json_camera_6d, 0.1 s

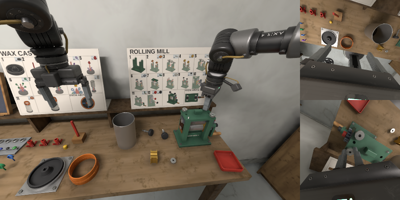R 276 31 545, 0 86 52, -67 38 -63, 21. L -268 9 382, 0 86 52, 100 -5 8, 110. Base. Camera 498, 0 -85 -52
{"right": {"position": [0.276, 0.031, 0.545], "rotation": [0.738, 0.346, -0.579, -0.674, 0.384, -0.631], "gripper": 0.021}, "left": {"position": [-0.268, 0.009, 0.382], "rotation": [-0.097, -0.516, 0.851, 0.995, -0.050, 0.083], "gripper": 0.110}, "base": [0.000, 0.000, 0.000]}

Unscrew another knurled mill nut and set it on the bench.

{"right": {"position": [0.276, 0.031, 0.546], "rotation": [0.987, 0.080, -0.142, -0.164, 0.512, -0.843], "gripper": 0.012}, "left": {"position": [-0.268, 0.008, 0.382], "rotation": [-0.097, -0.516, 0.851, 0.995, -0.051, 0.083], "gripper": 0.110}, "base": [0.000, 0.000, 0.000]}
